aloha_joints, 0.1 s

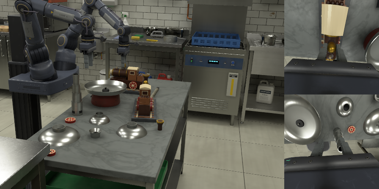R joints 46 15 48 97 -32 76 10, 422 -321 1052, 0 0 -100, 0 -100 0, 46. L joints -20 35 -9 94 -17 57 21, 488 135 958, 0 0 -100, -2 -100 0, 24. Torso joints 517. Base. Camera 1038 -1877 1441, -19 93 -31, 98 21 3
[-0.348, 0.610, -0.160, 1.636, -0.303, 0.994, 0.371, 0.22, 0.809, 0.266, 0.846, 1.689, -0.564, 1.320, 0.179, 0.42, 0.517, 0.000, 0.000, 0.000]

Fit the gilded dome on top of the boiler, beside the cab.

[-0.342, 0.624, -0.162, 1.643, -0.305, 0.971, 0.371, 0.00, 0.809, 0.266, 0.846, 1.689, -0.564, 1.321, 0.179, 0.42, 0.517, 0.000, 0.000, 0.000]
